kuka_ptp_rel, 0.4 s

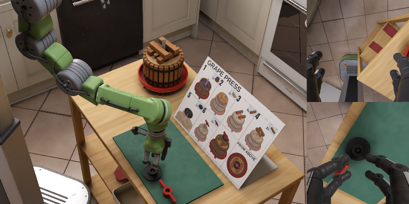R joints 94 -13 51 56 142 115 48, 51 -599 93, 0 0 -100, 100 -1 0, 28, tips 18 -22 146, 18 22 147, -18 22 147, -18 -22 147. L joints -25 59 -10 61 124 143 -121, 619 -54 283, 0 0 -100, 0 -100 0, 126, tips 18 74 147, 18 -74 147, -18 -74 147, -18 74 147. Torso joints 829. Base. Camera -827 -943 1328, 66 27 -71, 38 -92 1

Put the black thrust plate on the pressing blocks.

R: PTP_REL {A1 -0.03, A2 0.87, A3 -5.68, A4 -0.39, A5 3.80, A6 -7.45, A7 3.84}
L: PTP_REL {A1 0.02, A2 0.02, A3 -0.01, A4 -0.04, A5 0.06, A6 -0.06, A7 0.03}
